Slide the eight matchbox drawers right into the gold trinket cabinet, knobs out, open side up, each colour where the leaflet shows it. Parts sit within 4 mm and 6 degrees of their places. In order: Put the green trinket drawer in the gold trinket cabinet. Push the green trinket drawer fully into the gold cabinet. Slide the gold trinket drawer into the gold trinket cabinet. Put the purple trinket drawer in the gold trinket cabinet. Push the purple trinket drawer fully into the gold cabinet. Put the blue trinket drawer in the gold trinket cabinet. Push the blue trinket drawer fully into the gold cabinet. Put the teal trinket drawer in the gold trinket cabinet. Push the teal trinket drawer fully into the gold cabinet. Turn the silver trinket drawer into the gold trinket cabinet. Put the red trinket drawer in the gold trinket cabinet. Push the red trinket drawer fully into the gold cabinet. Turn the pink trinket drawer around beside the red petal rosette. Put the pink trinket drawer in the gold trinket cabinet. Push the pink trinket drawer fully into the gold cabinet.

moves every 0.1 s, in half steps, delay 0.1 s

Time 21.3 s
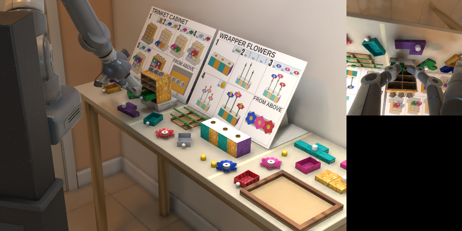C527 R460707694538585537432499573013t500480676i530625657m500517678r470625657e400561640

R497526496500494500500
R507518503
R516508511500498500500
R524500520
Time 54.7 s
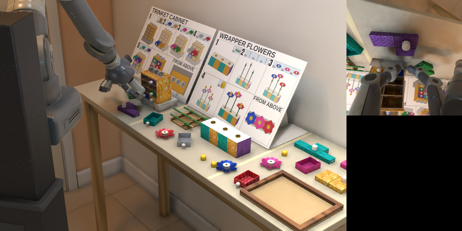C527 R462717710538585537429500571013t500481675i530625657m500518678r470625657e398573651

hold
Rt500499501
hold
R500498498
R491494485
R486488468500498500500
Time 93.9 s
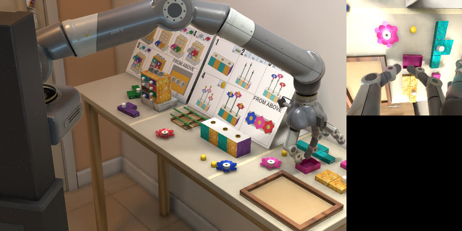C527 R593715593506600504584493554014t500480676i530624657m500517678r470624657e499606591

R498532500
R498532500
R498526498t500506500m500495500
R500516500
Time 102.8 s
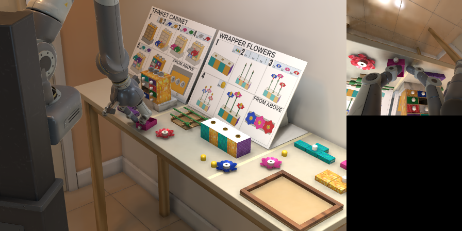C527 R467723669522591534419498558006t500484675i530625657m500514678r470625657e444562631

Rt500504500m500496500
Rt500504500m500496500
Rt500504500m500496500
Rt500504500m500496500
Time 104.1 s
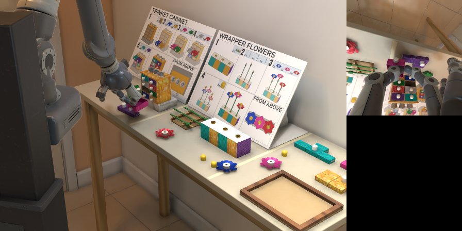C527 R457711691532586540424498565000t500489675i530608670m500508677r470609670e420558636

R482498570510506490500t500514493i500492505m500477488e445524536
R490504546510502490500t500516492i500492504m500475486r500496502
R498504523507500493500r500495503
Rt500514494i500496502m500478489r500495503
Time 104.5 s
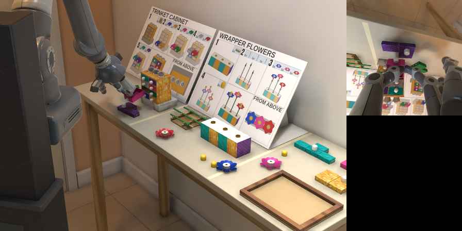C527 R455711702538582544426499567000t500489675i530599674m500508677r470604672e411562642

Rt500508497i500495502m500486494r500495502
Rt500506498m500489496r500497501
Rm500489495r500498501
R507502505i500499500r500496501
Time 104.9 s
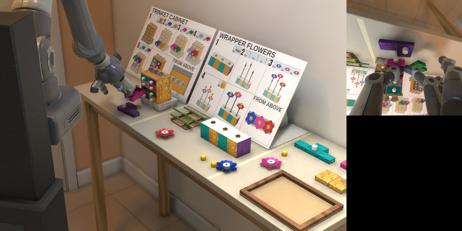C527 R455711703539581544425499567000t500489675i530594676m500508678r470599675e411562642

R514502510i500501500
R516500509
R512500510
R509500506
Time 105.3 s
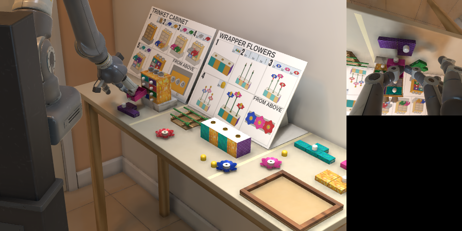C527 R458711705538581544425499567000t500488675i530595676m500508677r470595676e413563642

R507502503
R506502499
R506502499496500503500
R507498507490508510500
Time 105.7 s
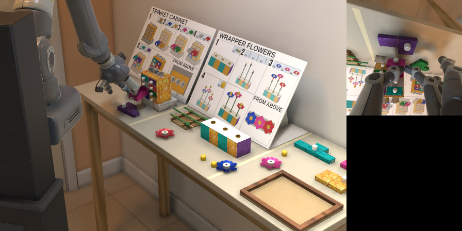C527 R459711705538581544425499567000t500488675i530595676m500508677r470595676e414564643

R511490514485516517500t500508496m500487494
R512488520483518519500t500509496m500484493
R512488522485516519500t500511495m500481491
R509492519492510512500t500510496i500499500m500483492r500499501
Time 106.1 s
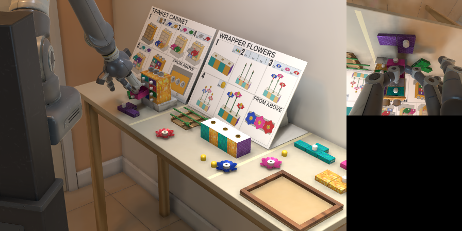C527 R461710709531590530434498575000t500489675i530595676m500508677r470595676e402566645

R508496511t500511495m500482491r500500501
R507498503t500506497m500489495r500499501
R505498503
hold
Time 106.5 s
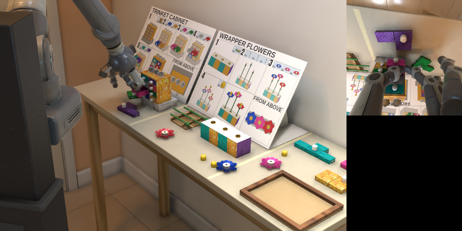C527 R462709710530591528435498576000t500489675i530594677m500508677r470594677e401567646

Rt500507497
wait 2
R502498500t500504499m500494498
Rt500499500m500499500
R500498500t500498500m500501500
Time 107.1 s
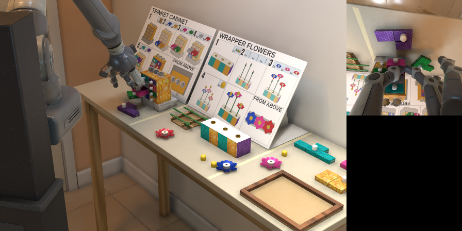C527 R463709710530591528435498576000t500488675i530594677m500509678r470594677e401567646

R500496500t500497500m500503500
R500496500t500497499m500504499
R498496498t500495500i500509496m500507500r500509496
R495494497i500517491r500517491
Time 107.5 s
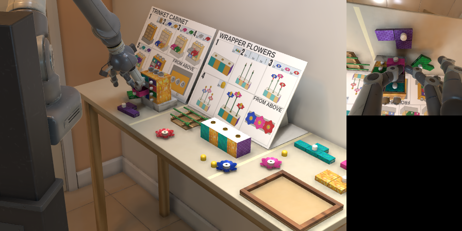C527 R462708710530591528435498576005t500484675i530596676m500513677r470596676e401567646

R495488495i500517491r500521487
R491482494500500498500i500516489r500519487
R486478488501498496500t500499500i500515489m500501500r500514489
R479486483503496495500i500511491r500509493
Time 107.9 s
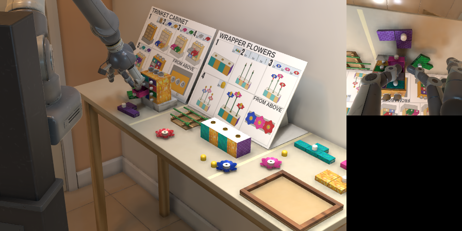C527 R460704708531591529435498576012t500481675i530617663m500517678r470619661e398564643

R474496480505496493500i500507494
R473510476505496491500r500502498
R471518477505494491500
R478526481505494491500
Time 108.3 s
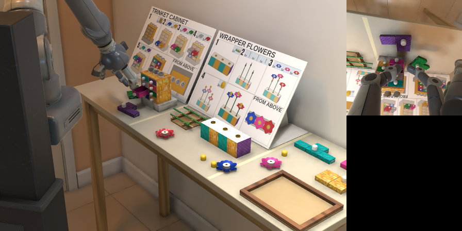C527 R454706704535588533432499573013t500481675i530624657m500517678r470624658e398561640

R487528486505494493500r500501499
R495524495505496495500
R505516505504498497500
R516510511
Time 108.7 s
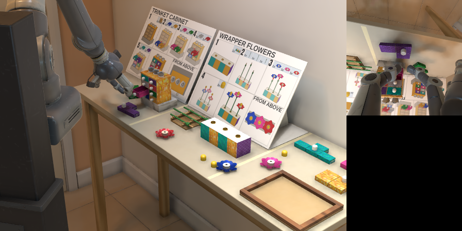C527 R453710702537585537430500571013t500481675i530624657m500517678r470624657e402563642

R524502518
R528498521
R530498521
R526498520
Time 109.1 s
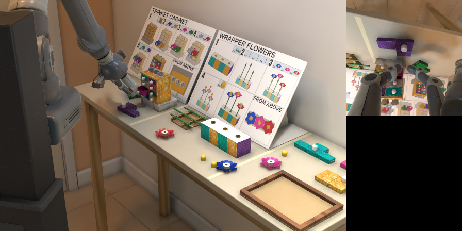C527 R458711707537585537430500571013t500481675i530624657m500517678r470624657e405565644

R521498517
R514498510
R509498506
R505500503
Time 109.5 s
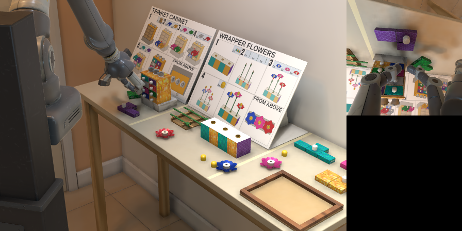C527 R462711710537585537429500571013t500481675i530624657m500517678r470624657e407566645

R502500502
Rt500499501
hold
R500500498t500494501m500505500
R488498492t500484500m500513500
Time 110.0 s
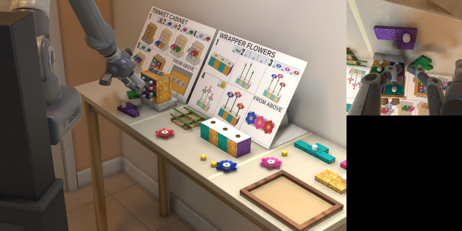C527 R462711710537585537430500571018t500478676i530624657m500520678r470624657e407566645

R476494480t500476499m500517500e494486487
R465482464t500484499
R461472450498502502500t500493500
R471464448495510505500t500500501
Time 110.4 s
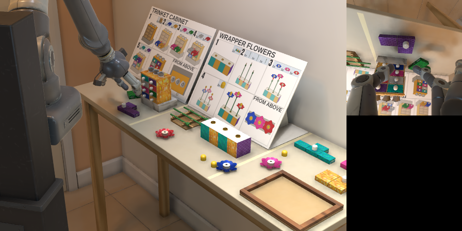C527 R455706701537586536431499572050t500461676i530624657m500535678r470624657e404560640

R483460450490516510500t500501500
R491462461490514510500t500501500
R497468470493512507500
R501482482
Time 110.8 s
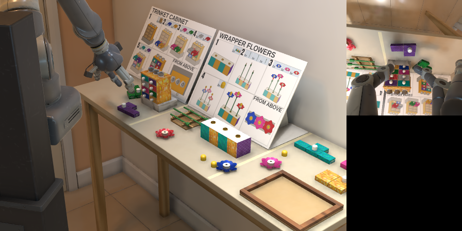C527 R453698693534589529438499578050t500462676i530624657m500535678r470624657e391556633

R501494494
R502500500498502500500
hold
hold
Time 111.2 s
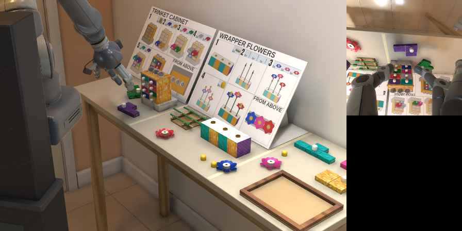C527 R453698692534590527438500579050t500462676i530624657m500535678r470624657e389556632

hold
hold
R500500500
hold
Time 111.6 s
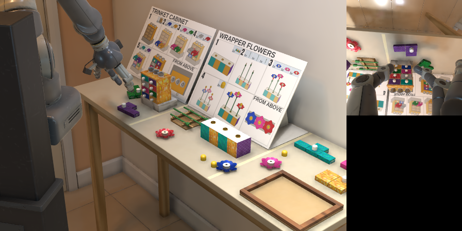C527 R453698692534590527438500579050t500462676i530624657m500535678r470624657e389556633

hold
hold
hold
hold
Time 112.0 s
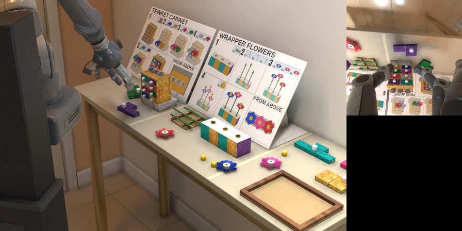C527 R453698692534590527438500579050t500462676i530624657m500535678r470624657e389556633

done
